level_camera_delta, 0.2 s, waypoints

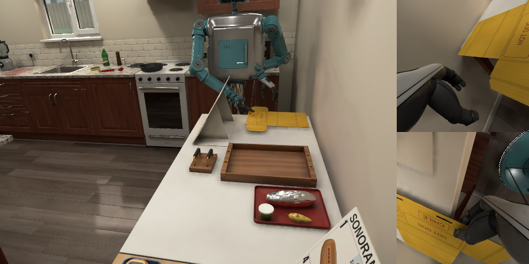R 313 667 1728, 78 0 -63, 0 100 0, 0, tips 16 38 124, 22 48 125, 5 49 125. L 447 615 1863, 0 100 0, -78 0 63, 60, tips 15 -9 124, 21 -84 125, 5 -84 125. Base. Camera 670, -3 41 91, 100 7 0

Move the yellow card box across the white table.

R500483500497500496500t504531485i496481490m500490495 L500500500500500500501t500500500i500501500m500500500
